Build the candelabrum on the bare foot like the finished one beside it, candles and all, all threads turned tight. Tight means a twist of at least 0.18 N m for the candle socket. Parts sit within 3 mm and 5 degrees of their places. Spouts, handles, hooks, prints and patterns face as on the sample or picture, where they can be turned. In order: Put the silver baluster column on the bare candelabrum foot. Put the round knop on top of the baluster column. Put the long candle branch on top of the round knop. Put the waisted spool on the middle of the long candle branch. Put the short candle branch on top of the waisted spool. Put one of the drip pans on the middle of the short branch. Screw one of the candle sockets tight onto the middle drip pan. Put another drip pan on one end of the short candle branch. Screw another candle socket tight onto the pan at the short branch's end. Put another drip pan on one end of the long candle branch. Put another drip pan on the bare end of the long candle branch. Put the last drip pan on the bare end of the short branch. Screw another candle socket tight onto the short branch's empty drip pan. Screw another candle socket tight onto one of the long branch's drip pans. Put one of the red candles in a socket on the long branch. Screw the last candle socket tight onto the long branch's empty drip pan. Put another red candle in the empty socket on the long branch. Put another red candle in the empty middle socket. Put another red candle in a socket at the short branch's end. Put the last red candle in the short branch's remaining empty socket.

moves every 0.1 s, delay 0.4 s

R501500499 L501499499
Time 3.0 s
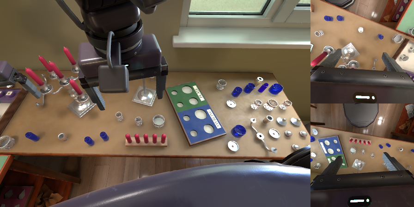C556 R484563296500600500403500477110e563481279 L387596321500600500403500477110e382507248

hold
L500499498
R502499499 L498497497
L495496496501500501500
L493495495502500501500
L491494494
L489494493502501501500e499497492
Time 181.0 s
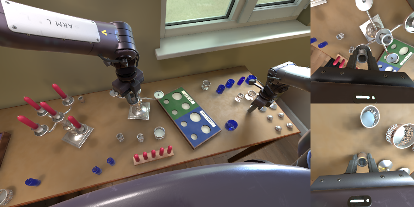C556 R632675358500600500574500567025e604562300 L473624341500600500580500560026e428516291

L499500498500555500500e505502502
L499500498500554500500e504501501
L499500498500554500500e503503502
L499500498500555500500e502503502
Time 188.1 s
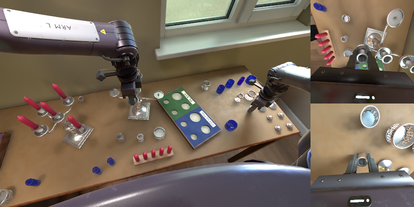C556 R632676357500600500574500567025e604562300 L473625341500600500513500599026e426520293

L499499499500554500500e504501501
L499499499500554500500e502502501
L499499499500555500500e503502502
L499499499500555500500e504500501
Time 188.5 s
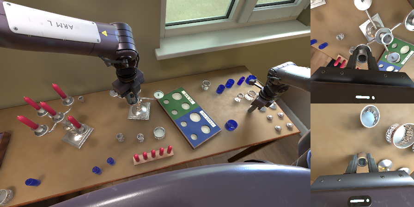C556 R632676357500600500574500567025e604562300 L473625341500600500582500557026e428516292

L499499499500554500500e504501501
L499499499500554500500e503503502
L499499499500554500500e503502502
L500499499500555500500e505501501
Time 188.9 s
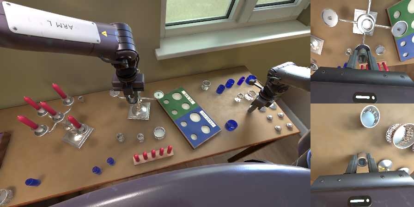C556 R632676357500600500574500567025e604562300 L473625341500600500598500478026e428516291

L500499499500555500500e506502502
L500499499500554500500e503503502
L500499499500554500500e503502502
L500499499500555500500e505501501
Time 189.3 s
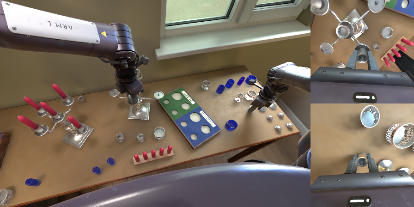C556 R632676357500600500574500567025e604562300 L473625341500600500550500413026e428516291

L500499498500555500500e504501501
L500499498500555500500
L500499498500555500500
L500499498500542500500
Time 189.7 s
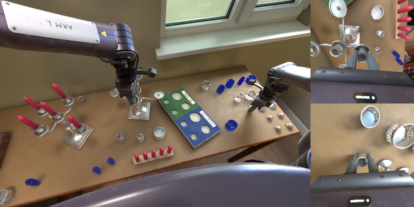C556 R632676357500600500574500567025e604562300 L473625341500600500470500405026e428516291

L499499498500520500500
hold
hold
hold
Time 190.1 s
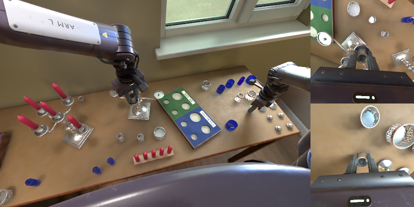C556 R632676357500600500574500567025e604562300 L473625341500600500413500452026e432512290

hold
hold
L499499497
hold
hold
L499499497500500500510
L499499497500500500509
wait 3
L499499498
L499499499500488500500
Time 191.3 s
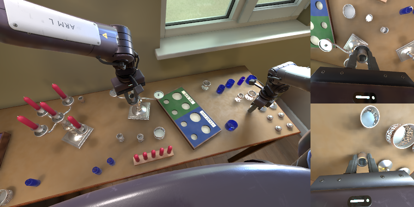C556 R632675357500600500574500567025e604562299 L473625341500600500410500456026e432512289

L500499499500468500500
L499500499500455500500
L499500499500451500500
L499499499500450500500
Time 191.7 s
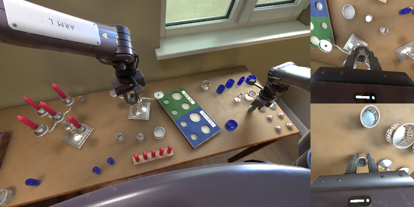C556 R632676357500600500574500567025e604562300 L473625341500600500412500453035e431512290

L499499499500450500500
L499499498500450500500
L499499498500450501500
L499500499500450501500
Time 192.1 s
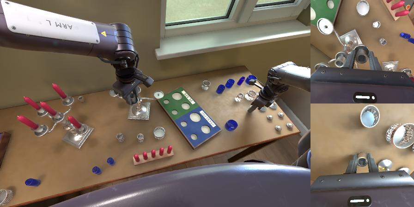C556 R632675357500600500574500567025e604562300 L473625341500600500460500408035e426518292

L500500499501450500500
L500499499501450500500
L499499498500450500500
L499500498500450500500
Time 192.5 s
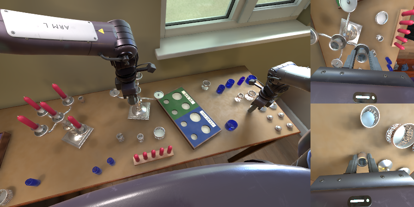C556 R632675357500600500574500567025e604562300 L473625341500600500535500406035e422524294

L499500499500450500500e501509503
L499499499500450500500e504502502
L499499498500450500500e505498501
L500500498500450500500
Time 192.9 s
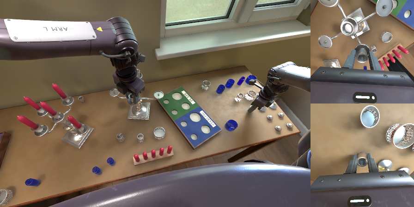C556 R632675357500600500574500567025e604562300 L473625341500600500590500456035e419530295

L500499499500450500500e504501501
L499499499500450500500
L499499498500450500500e503500501
L499500498500450500500e504499501
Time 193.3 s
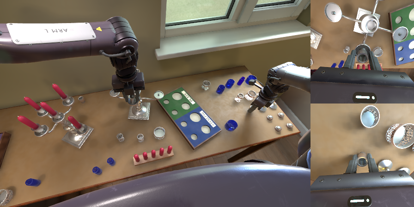C556 R632676357500600500574500567025e604562300 L473625341500600500595500531035e419531295

L499499499500450500500e505498501
L499499499500450500500
L499499498500450500500e502501501
L499500498500461500500
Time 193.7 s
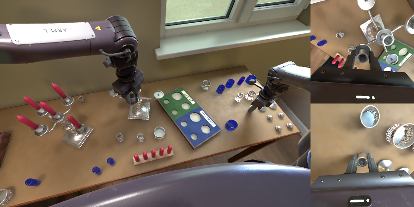C556 R632676357500600500574500567025e604562300 L473625341500600500547500588035e419531295

L500499499500482500500
hold
L499500498500500500500
L499500498500500500466
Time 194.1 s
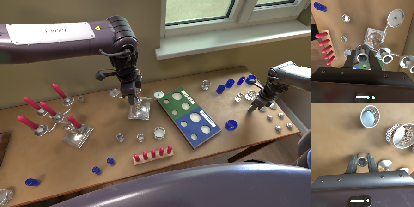C556 R632676357500600500574500567025e604562300 L473625341500600500476500597035e419531295

hold
hold
hold
hold
hold
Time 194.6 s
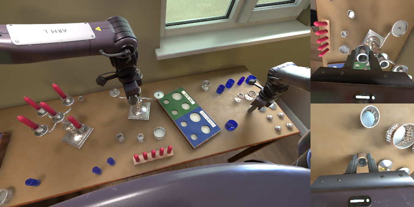C556 R632676357500600500574500567025e604562300 L473625341500600500467500594035e419532295

L499499498500512500500
L499499498500532500500e508491500
L499499498500546500500
L499499498500550500500
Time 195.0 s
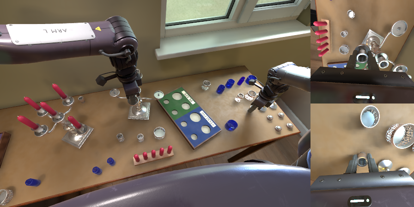C556 R632676357500600500574500567025e604562300 L473625341500600500467500594026e419532295

L499499498500550500500e511488499
L499500498500551500500
L499500498500551500500
L499500498500550500500e513486497
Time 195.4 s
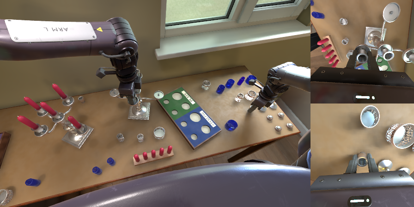C556 R632676357500600500574500567025e604562300 L473625341500600500527500596026e421527294

L499500498500550500500
L499500498500551500500
L499500498500551500500
L499500498500550500500e507496500
